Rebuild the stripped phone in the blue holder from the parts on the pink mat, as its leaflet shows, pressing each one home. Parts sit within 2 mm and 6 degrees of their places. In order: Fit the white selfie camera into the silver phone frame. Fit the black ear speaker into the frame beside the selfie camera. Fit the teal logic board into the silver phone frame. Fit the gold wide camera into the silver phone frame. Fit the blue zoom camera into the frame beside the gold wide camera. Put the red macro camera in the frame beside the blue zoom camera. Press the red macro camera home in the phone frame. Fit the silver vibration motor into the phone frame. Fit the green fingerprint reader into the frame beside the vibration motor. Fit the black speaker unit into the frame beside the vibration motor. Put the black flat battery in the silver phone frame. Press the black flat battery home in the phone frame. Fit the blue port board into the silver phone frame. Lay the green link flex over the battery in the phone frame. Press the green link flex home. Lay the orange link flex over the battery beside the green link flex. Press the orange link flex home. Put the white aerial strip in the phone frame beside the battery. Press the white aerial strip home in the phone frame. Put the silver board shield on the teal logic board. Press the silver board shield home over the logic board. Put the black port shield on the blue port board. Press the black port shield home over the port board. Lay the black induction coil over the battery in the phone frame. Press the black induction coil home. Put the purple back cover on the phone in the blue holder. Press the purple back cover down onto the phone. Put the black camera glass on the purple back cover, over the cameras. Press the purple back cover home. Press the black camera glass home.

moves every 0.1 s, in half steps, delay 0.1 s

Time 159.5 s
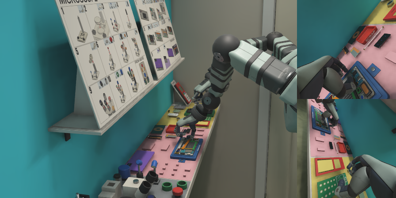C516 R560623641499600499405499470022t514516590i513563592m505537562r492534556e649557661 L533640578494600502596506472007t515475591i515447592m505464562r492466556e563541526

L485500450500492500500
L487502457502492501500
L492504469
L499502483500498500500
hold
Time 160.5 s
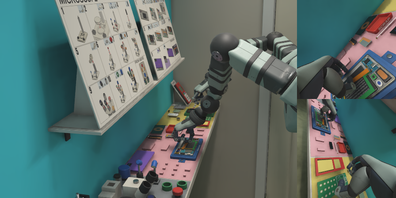C516 R560623641499600499405499470022t514516590i513563592m505537562r492534556e649557661 L531640569494600502597506476007t515475590i515447592m505464562r492466556e561540522

L526498547499524502500
L524500540500520500500
L516502525500514500500
L509502511500508500500
hold
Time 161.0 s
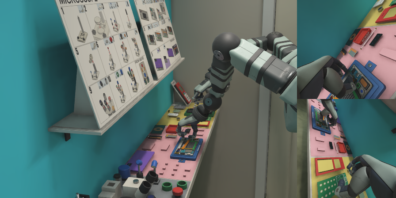C516 R560623641499600499405499470022t514516590i513563592m505537562r492534556e649557661 L536640580494600502592506460007t515475590i515447592m505464562r492466556e563540526

L501498498
L501498498
hold
L501502498
L501506498
L502508499
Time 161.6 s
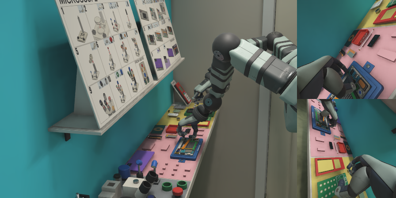C516 R560623641499600500405499470022t514516590i513563592m505537562r492534556e649557661 L536640580494600502591506459007t515475590i515447592m505464562r492466556e563540526

L502506499
hold
Lt500500501
L497502497500496500500
L495502496500490500500
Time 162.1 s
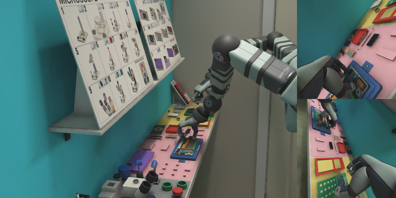C516 R560623641499600499405499470022t514516590i513563592m505537562r492534556e649557661 L536641580494600502591506459006t514474590i515447592m505464562r492466556e563541526

L494502498500488500500
L494502498500488500500
L494502498500488500500t501501502
L494502498500490500500
L497500497500494500500
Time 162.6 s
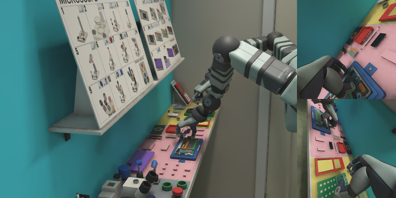C516 R560623641499600499405499470022t514516590i513563592m505537562r492534556e649557661 L534642580494600502595506468006t514474590i515447592m505464562r492466556e564542528

hold
L501494498
L501488496
L498488485502498501500t500500499
L494490471502494501500
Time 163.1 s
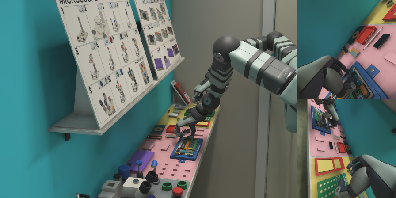C516 R560623641499600499405499470022t514516590i513563592m505537562r492534556e649557661 L534641580495600501595506471007t515475592i515447592m505464562r492466556e564542528

L489496457500492500500
L487500451500492500500e482498474
L487504457502492501500e482502476
L492504469502494501500e488504484
L497502482500496500500
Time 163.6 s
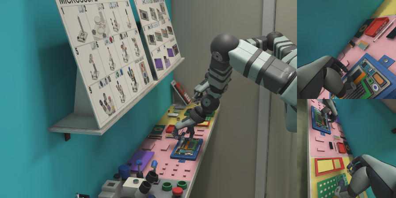C516 R560623641499600500405499470022t514516590i513563592m505537562r492534556e649557661 L531640571494600502597506477007t515475591i515447592m505464562r492466556e561540522

hold
hold
hold
L507498498500508500500
L511496499500518500500
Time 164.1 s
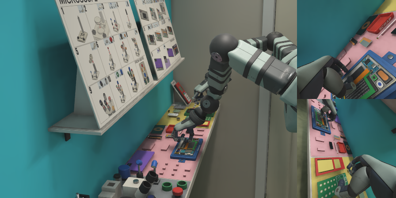C516 R560623641499600499405499470022t514516590i513563592m505537562r492534556e649557661 L530640569494600502597506478007t515475591i515447592m505464562r492466556e560540521

L511498497498520501500
L509500496498516501500
L507502498500510500500
L502500499
hold
